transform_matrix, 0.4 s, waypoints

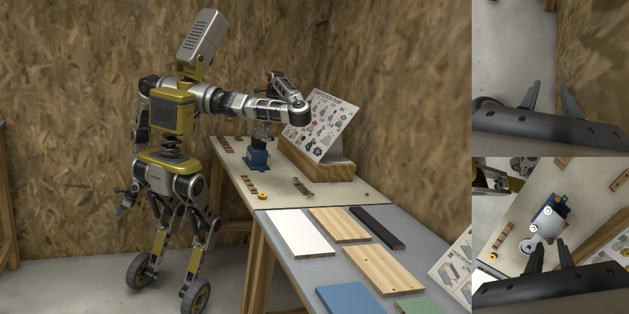R 240 -318 1019, 0 4 -100, 99 14 0, 26. L 19 411 367, -23 46 -86, 83 56 8, 40. Base. Camera -1232 -899 1448, 84 41 -36, 48 -87 11
right matrix: -0.144 0.990 -0.003 0.240 0.989 0.144 0.037 -0.318 0.037 0.003 -0.999 1.019; gripper: 0.026
left matrix: -0.515 0.827 -0.225 0.019 0.692 0.556 0.461 0.411 0.507 0.081 -0.858 0.367; gripper: 0.040
base: 0.000 0.000 0.000

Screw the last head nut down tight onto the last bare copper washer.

right matrix: -0.145 0.989 -0.033 0.240 0.971 0.148 0.187 -0.315 0.190 -0.005 -0.982 1.046
